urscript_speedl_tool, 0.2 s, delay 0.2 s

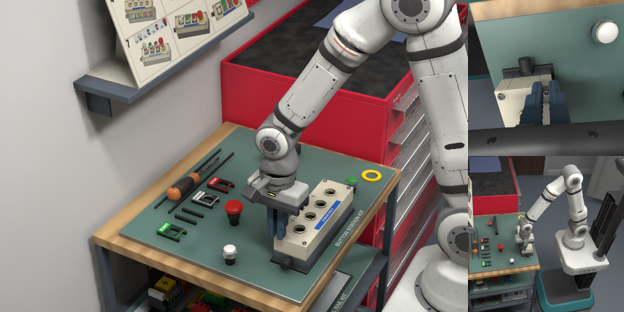R 60 909 1130, 0 100 1, -84 -1 54, 7. Base. Camera 1799, -2 54 84, 100 3 0

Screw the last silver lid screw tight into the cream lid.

speedl(in_tool([-0.001, 0.011, 0.000, 0.01, 0.00, 2.07]), a=5)
rq_move(254)
set_base([0.000, 0.000, 0.00])
